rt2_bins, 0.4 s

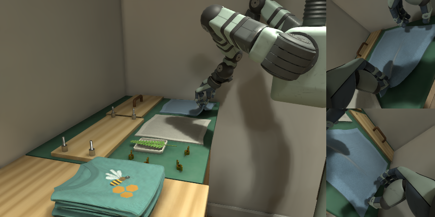R 518 -218 54, 4 0 -100, 96 28 4, 44, tips 12 10 104, 18 68 106, 4 66 106, -11 67 102. L 456 -60 49, 2 0 -100, -100 -7 -2, 0, tips 13 -30 104, 17 -41 105, 3 -42 104, -10 -39 103. Base. Camera -60 889 378, 59 -74 -31, -78 -62 -1

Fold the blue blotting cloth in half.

0 122 128 118 128 128 128 116 128 129 128 128 127 128 128 128 128 128 128 128 128 128 128 128 128 128 255 128 128 128 128 128 128 128 128 128 128 128 128 128 128 128
